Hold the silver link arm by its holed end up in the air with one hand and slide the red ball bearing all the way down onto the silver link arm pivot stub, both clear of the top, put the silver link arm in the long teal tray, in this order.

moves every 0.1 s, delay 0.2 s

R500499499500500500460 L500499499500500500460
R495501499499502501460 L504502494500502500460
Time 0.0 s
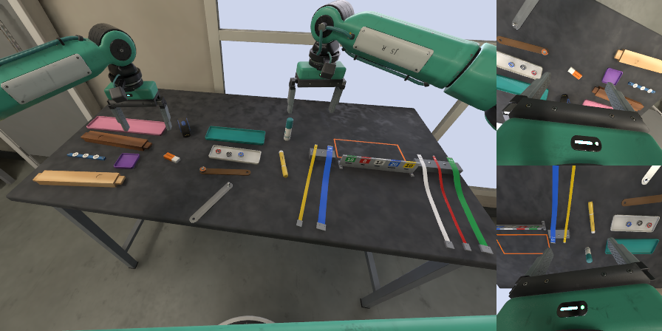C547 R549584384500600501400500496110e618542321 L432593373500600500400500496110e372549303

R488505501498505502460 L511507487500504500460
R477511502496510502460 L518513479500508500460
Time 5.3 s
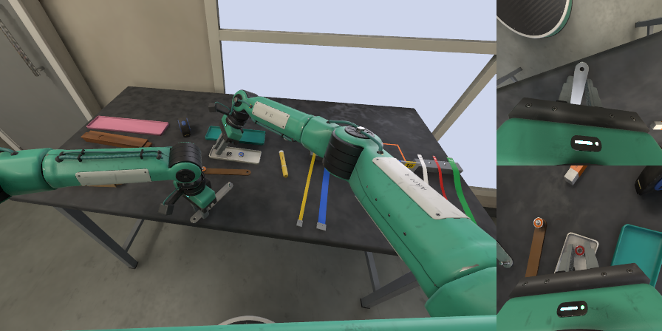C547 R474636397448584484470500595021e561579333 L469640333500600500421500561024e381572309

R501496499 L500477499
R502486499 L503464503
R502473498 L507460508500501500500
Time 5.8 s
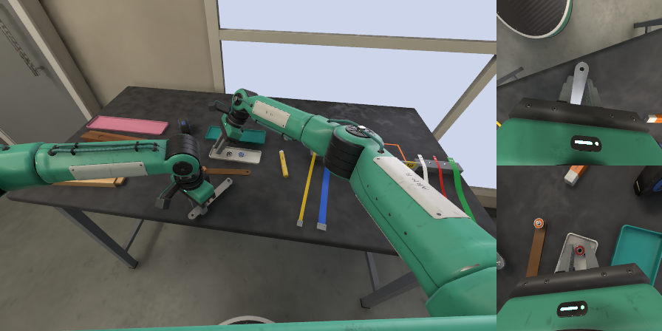C547 R475634397448584484470500596021e562577334 L469632333500600500421500561024e381568309

R514448493500499500500 L521487533500518500500
R527456487499497500500 L524491537501518500500
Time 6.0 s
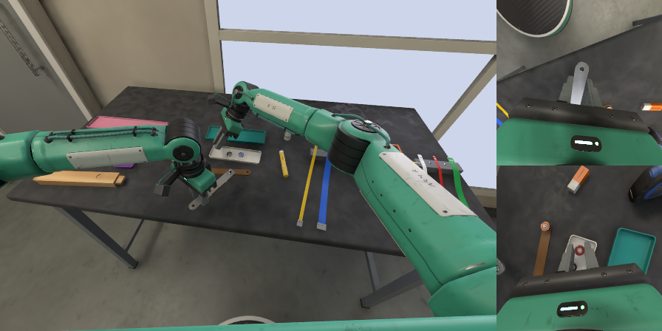C547 R475627397448584484470500596021e564574335 L471624336500600500423500564024e383564311

R540472480499495501500 L525493538502518500500
R549486476499494501500 L523494536502517500500
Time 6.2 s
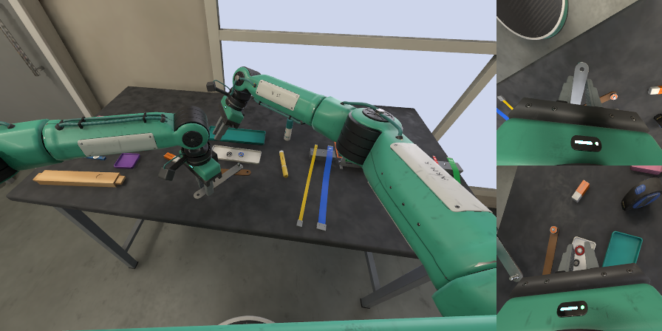C547 R477616396448584484470500595021e568567336 L475622343500600499432501573024e388562315

R553497474499494501500 L518495527501513500500
R554500473499493501500 L513496519501509500500
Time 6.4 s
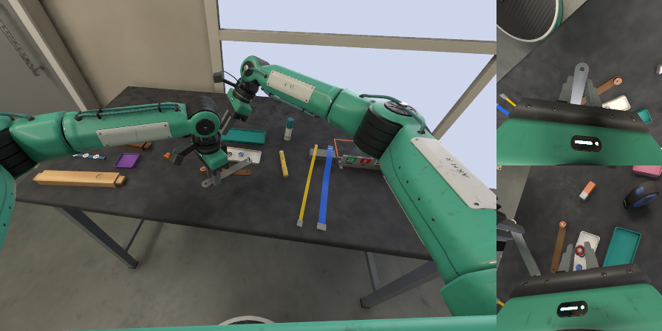C547 R487609391449584482466500594021e584565334 L481620353500600499445500583024e397561320

R552501473499493500500 L507497509
R548501475499494500500
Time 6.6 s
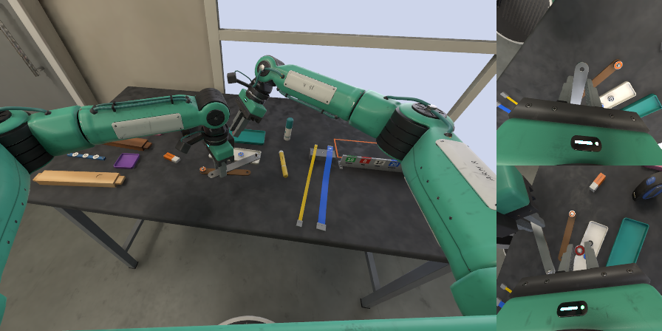C547 R495608388449584480463500593021e590565333 L484620358500600499451500587024e399561321

R538501480499495500500 L499499499500500499500
R526501486 L499499499
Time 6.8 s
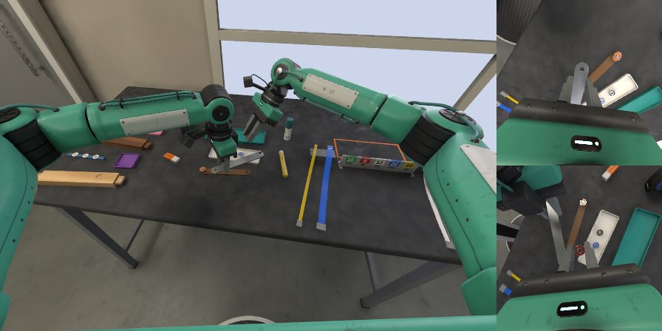C547 R508608381450583477458500591021e605567328 L485619360500600500454500589024e401561322

R513501493499498500500
hold
